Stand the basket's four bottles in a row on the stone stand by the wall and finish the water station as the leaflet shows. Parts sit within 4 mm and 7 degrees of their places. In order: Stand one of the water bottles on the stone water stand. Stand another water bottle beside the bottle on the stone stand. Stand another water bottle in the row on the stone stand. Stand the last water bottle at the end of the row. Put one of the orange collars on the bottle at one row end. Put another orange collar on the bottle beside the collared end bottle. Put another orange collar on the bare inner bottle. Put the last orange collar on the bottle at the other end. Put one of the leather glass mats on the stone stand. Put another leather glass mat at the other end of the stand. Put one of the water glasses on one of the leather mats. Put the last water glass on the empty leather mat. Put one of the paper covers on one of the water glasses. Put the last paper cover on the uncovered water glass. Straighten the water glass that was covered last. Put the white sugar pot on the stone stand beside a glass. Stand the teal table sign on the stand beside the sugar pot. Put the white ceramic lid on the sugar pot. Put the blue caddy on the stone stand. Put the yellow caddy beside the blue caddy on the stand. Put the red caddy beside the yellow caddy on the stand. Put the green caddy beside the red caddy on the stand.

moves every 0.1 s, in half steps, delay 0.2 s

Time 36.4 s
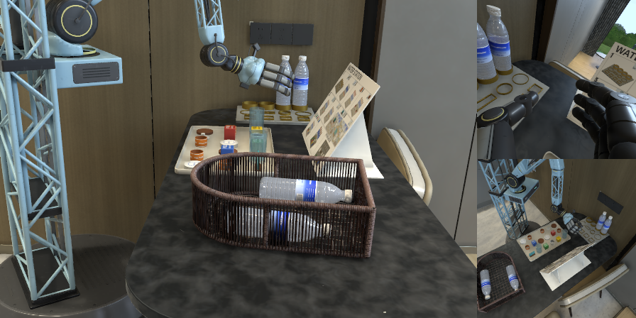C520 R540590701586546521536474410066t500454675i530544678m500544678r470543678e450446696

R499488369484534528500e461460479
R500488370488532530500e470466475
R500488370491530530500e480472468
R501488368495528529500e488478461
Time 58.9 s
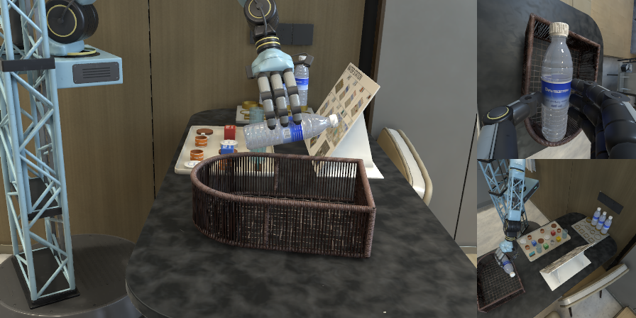C520 R530579552525583451494451413046t500464675i530533678m500533678r470533678e456439642

R525480610497482487500
R526482614497480487500
R524484618498478484500
R524486628499476483500
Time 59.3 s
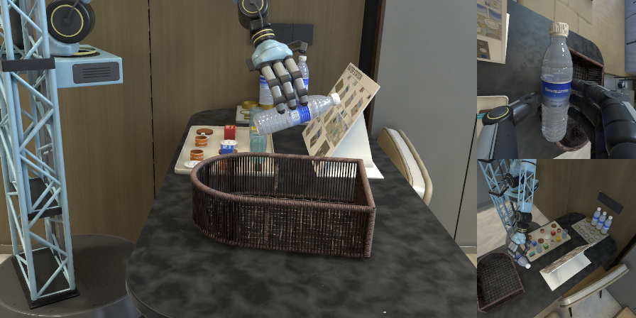C520 R535576576540579453501449414046t500464675i530533678m500533678r470533678e452436660

R522486632501476484500e466490570
R519488635502474483500
R516488637504474482500
R510490639506474482500
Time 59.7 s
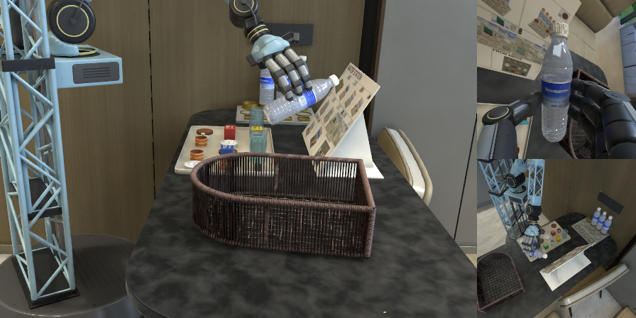C520 R540573600556574461509448415046t500464675i530533678m500533678r470533678e445434676

R503492640509472483500
R496494638512472483500e466484519
R490496637514472482500e471486515
R484498639515470483500e476490508
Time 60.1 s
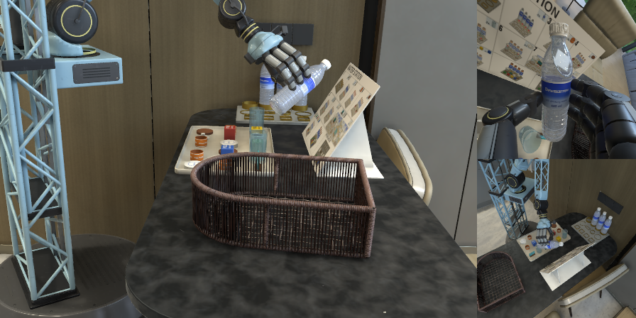C520 R542571630571567478519451415046t500464675i530533678m500533678r470533678e437431684

R477500637516470485500
R472500636519470485500
R466502635521472484500
R462504634523472484500e503506513
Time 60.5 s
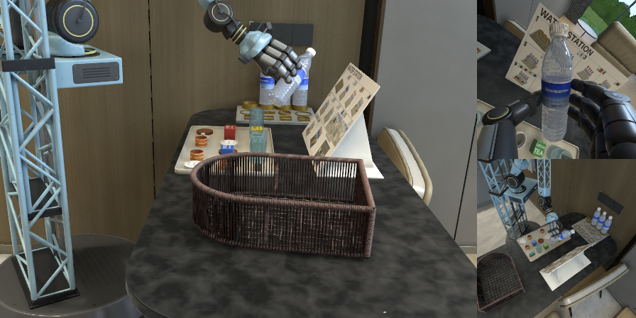C520 R537571660580559501532458415046t500464675i530533678m500533678r470533678e433429686

R456506633525472486500e510514520
R454508630525470486500e517520522
R453510628526472488500e525528526
R450512628529472488500e533536533
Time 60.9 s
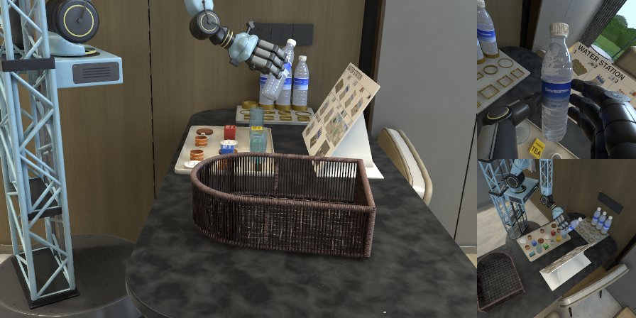C520 R528573692584547529546469417046t500464675i530533678m500533678r470533678e434431691

R448514629529472488500e539544541
R448518629530472489500e543556545
R450520631531472488500e548566552
R452522631533472490500e550576555
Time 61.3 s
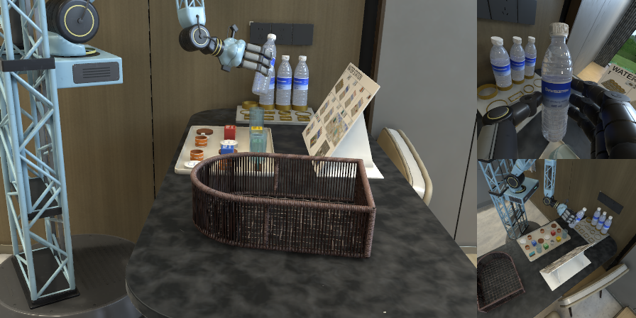C520 R517575720579532552559481422046t500464675i530533678m500533678r470533678e440439700

R457528630535472490500e555586558
R462532631535472490500e557598560
R470542630534472491500e555606561
R483550625531476494500e548608559
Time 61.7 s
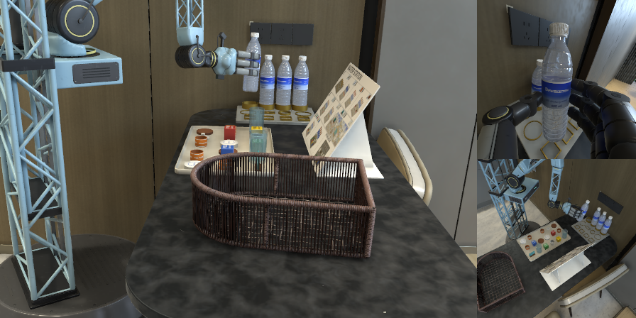C520 R509580744571514569571492430046t500464675i530533678m500533678r470533678e450456712

R504562609520484497500
R518564588512492499500
R524556560
R521540534
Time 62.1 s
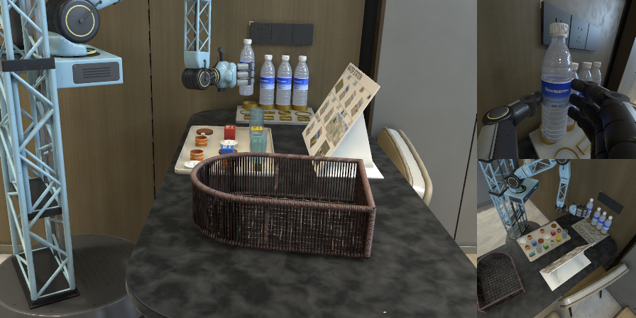C520 R508592768562501578578500438046t500464675i530533678m500533678r470533678e457476723

R512522516
R506508505500500500500
hold
hold
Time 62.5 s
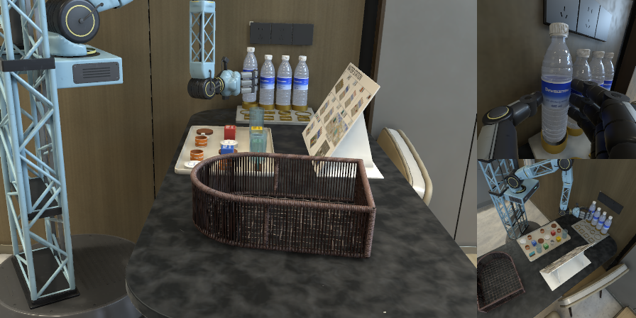C520 R511598773562500579579500438046t500464675i530533678m500533678r470533678e460482725

hold
hold
R501508502502500499500
R503520500503500498500
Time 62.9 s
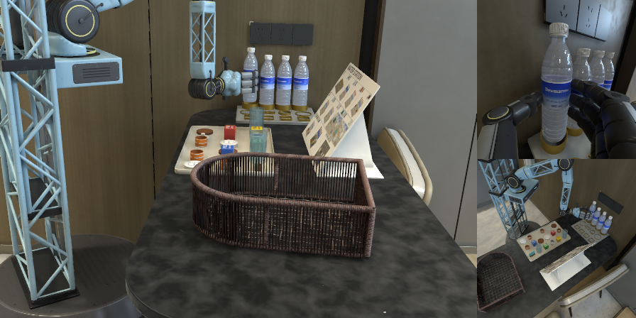C520 R511598773562500579579500438046t500464675i530533678m500533678r470533678e460482725

R503526500e509534511
R502524499
R498516501
R500514500t500518495i500490498m500491498r500490498
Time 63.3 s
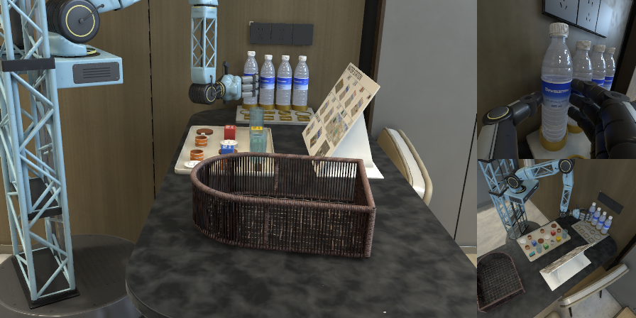C520 R512603773562499579579500438046t500464675i530533678m500533678r470533678e461488727

R500506500t500506499i500497500m500497500r500497500
Rt500499500i500501500m500501500r500501500
R500500500
Rm500501500
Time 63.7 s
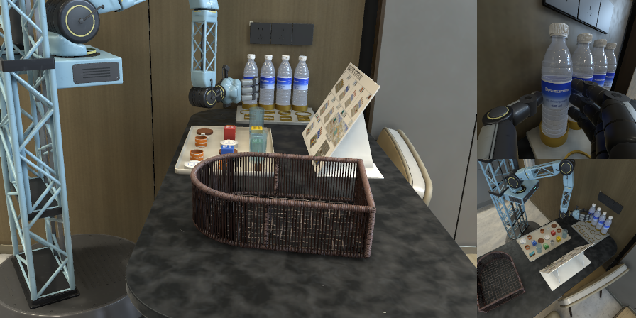C520 R512605773562499579579500438048t500463675i530534678m500534678r470534678e462490727

R500500500t500500499i500501500r500501500
Rt500498500i500503500m500503500r500503500
Rt500494500i500508500m500508500r500508500
Rt500491501i500508500m500509500r500509500
